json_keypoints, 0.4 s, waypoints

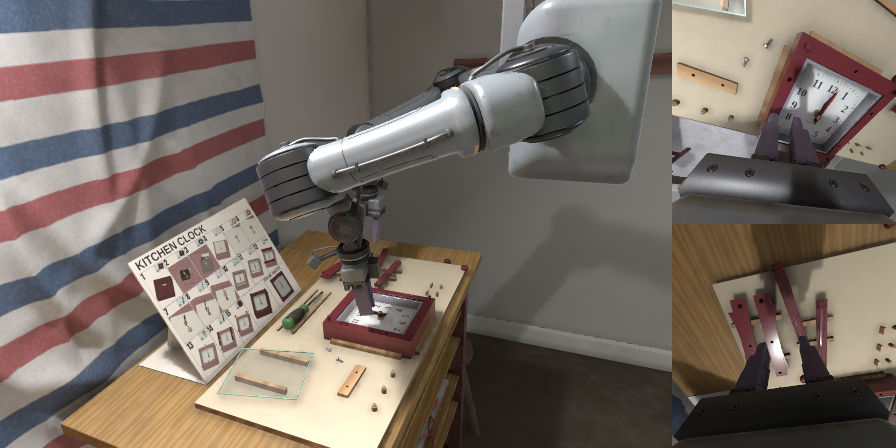R 503 -273 116, 0 1 -100, -100 2 0, 42. L 367 79 115, -12 -11 -99, 21 -97 8, 19. Base. Camera -9 960 697, 41 -83 -37, -90 -42 -6
{"right": {"points": [503.7, -273.3, 235.9, 534.3, -273.3, 115.8, 472.3, -272.1, 116.0]}, "left": {"points": [382.0, 92.0, 233.5, 371.3, 59.7, 116.9, 363.3, 97.4, 113.6]}, "base": [0.0, 0.0, 0.000]}

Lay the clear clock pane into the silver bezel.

{"right": {"points": [503.7, -273.2, 235.6, 534.3, -273.3, 115.5, 472.2, -272.0, 115.7]}, "left": {"points": [397.2, 162.2, 215.3, 384.9, 81.4, 125.1, 356.5, 108.0, 114.2]}}
